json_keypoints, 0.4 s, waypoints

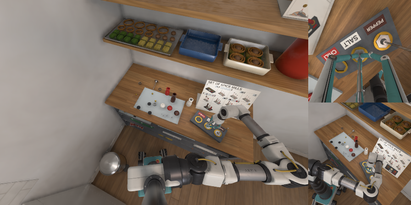R 317 -521 57, 0 1 -100, -94 33 0, 8, tips 0 -10 198, 9 5 198, -9 6 199. Base. Camera 66 -18 1010, 48 -4 -87, -10 -100 -1
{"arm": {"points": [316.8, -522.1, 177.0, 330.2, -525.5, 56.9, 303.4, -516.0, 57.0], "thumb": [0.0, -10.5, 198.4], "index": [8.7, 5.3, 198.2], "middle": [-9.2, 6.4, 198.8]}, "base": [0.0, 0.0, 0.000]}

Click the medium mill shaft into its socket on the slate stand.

{"arm": {"points": [317.0, -521.3, 178.5, 326.4, -523.4, 58.5, 307.6, -516.7, 58.6], "thumb": [0.0, -7.0, 196.6], "index": [3.3, 1.8, 195.7], "middle": [-2.4, 1.2, 195.9]}, "base": [-0.3, 0.0, 0.000]}
